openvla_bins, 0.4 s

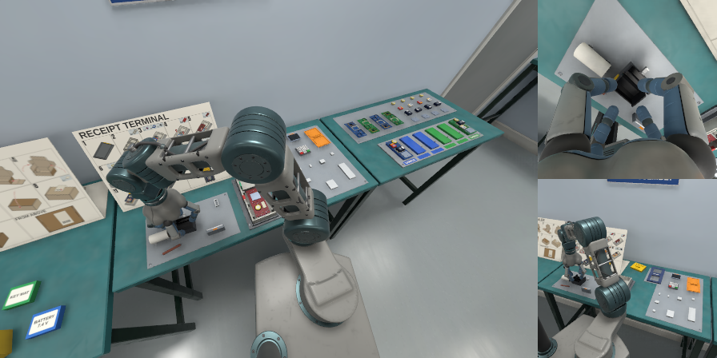R -290 140 612, 0 59 80, 94 -28 21, 54, tips 0 -36 157, 36 0 157, 0 36 157, -36 0 157. Base. Camera 637, 0 -59 -81

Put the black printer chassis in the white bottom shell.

129 134 136 128 128 128 87 128 128 128 128 128 128 128 128 128 128 128 128 128 128 128
